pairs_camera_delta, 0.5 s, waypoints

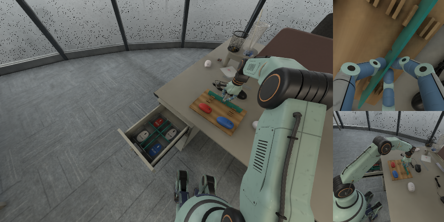R 402 -79 759, -1 55 83, 68 -60 41, 9, tips 0 -13 146, 11 6 147, -11 6 147. Base. Head 9 57. Camera 845, 0 -55 -84

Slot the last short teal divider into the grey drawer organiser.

position x=+0 y=+0 z=+0 grip=-9 thumb thumb_x=+0 thumb_y=+8 thumb_z=-2 index index_x=-9 index_y=-5 index_z=-3 middle middle_x=+9 middle_y=-5 middle_z=-3
